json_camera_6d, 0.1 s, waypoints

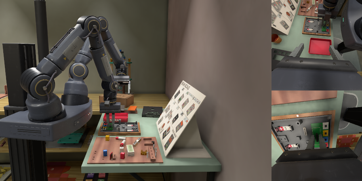R -137 186 1202, 0 97 23, -100 0 -3, 15. L -95 13 1403, 2 83 -56, -100 0 -3, 90. Base. Camera 443, 1 -98 -19
{"right": {"position": [-0.137, 0.186, 1.202], "rotation": [0.029, 0.231, -0.973, -1.000, 0.003, -0.029], "gripper": 0.015}, "left": {"position": [-0.095, 0.013, 1.403], "rotation": [0.028, -0.557, -0.830, -0.999, 0.001, -0.034], "gripper": 0.090}, "base": [0.000, 0.000, 0.000]}

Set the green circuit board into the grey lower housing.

{"right": {"position": [-0.138, 0.177, 1.200], "rotation": [0.029, 0.231, -0.973, -1.000, 0.003, -0.029], "gripper": 0.013}, "left": {"position": [-0.095, 0.013, 1.403], "rotation": [0.033, -0.552, -0.833, -0.999, -0.003, -0.038], "gripper": 0.090}, "base": [0.000, 0.000, 0.000]}
